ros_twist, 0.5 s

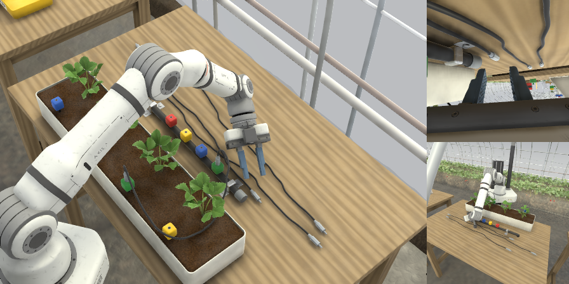R 467 -400 49, -72 -39 -57, 47 -88 0, 34. Base. Camera -438 -504 1252, 62 15 -77, 24 -97 1

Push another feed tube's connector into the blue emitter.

twist: {linear: {x: -0.064, y: -0.023, z: -0.057}, angular: {x: 0.00, y: -0.01, z: -0.28}}
gripper: {position: 0.020}
cmd_vel: {linear: {x: 0.000, y: 0.000}, angular: {z: 0.000}}
